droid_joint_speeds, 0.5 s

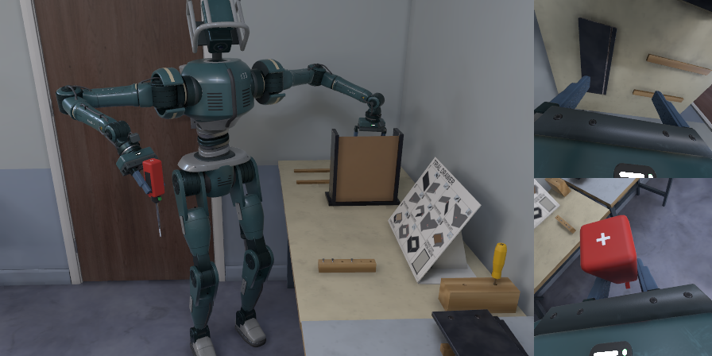R joints 89 110 -102 128 84 -33 -2, 391 -398 290, 68 25 -69, 34 -94 -1, 42. L joints 94 113 -111 86 -96 81 -55, 161 672 183, -17 3 -98, -49 -87 6, 110. Torso joints 477. Base. Camera 1689 -789 829, -80 48 -36, 52 85 -1

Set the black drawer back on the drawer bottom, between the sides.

[0.01, 0.01, 0.02, 0.00, 0.02, -0.02, -0.01, 0.71, -0.37, -0.82, -0.79, -1.03, 0.75, -0.81, -0.33, 0.00, -0.007, 0.000, 0.000, 0.000]
